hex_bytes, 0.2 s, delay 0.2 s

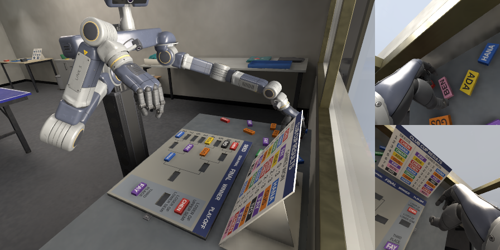R -117 211 521, 0 100 0, 87 0 -49, 17, tips 15 24 124, 15 69 125, 7 43 74, -10 40 66, -22 39 60. L 473 511 869, -1 100 0, -92 0 39, 45, tips 15 -5 125, 15 -88 126, 6 -43 74, -10 -40 66, -21 -39 59. Base. Camera 546, -3 44 90, 100 7 0

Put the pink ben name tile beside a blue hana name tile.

800800800800800800D1E8008008008008008008008008008008008008008008007FF7FB86A8008008009228017EC8007FF81B800800800800800800800800800800800800800
